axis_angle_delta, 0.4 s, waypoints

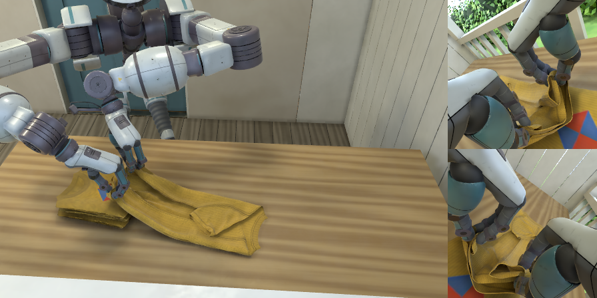R 769 -197 129, 3 7 -100, 37 92 8, 0, tips 23 51 150, 29 71 153, 6 69 152. L 678 -130 127, 6 4 -100, -91 -40 -7, 0, tips 19 -50 151, 30 -70 154, 6 -69 153. Base. Camera 1644 -183 944, -73 27 -63, 34 94 0

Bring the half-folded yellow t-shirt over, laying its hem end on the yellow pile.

right position: -5.7 -9.3 -2.1; rotation: -0.60 0.68 -0.42 0.3; thumb: 0.1 0.7 -0.3; index: 0.0 -0.6 -0.3; middle: 0.0 0.0 0.0
left position: -5.7 -9.0 -2.1; rotation: -0.57 0.82 0.11 0.1; thumb: 0.4 -1.1 -0.4; index: 0.0 0.9 -0.3; middle: 0.0 0.2 -0.1
base: 0.0 0.0 0.0
